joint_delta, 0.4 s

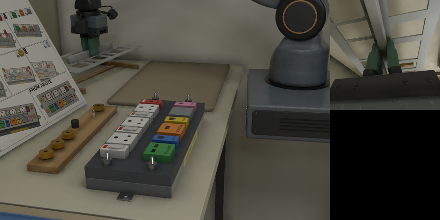R joints 13 55 58 0 67 93, 645 -136 85, 0 0 -100, -96 28 0, 12. Torso joints 475. Base. Camera 189 1116 381, 17 -92 -35, -98 -18 -1

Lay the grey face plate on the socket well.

R506322782503399431488 B500500500
